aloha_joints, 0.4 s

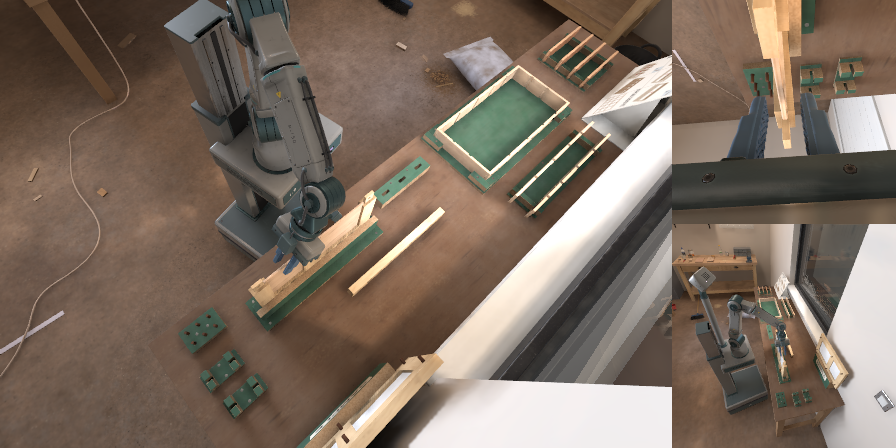R joints 41 5 10 119 -40 52 -85, 359 -314 246, -11 -51 -85, 98 -22 1, 26. Torso joints 472. Base. Camera 560 -458 1041, -19 35 -92, 81 59 5
[0.722, 0.080, 0.175, 2.076, -0.690, 0.913, -1.488, 0.24, 0.472, 0.000, 0.000, 0.000]

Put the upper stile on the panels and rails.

[0.657, 0.312, 0.302, 1.742, -0.695, 1.255, -1.406, 0.24, 0.471, 0.000, 0.000, 0.000]
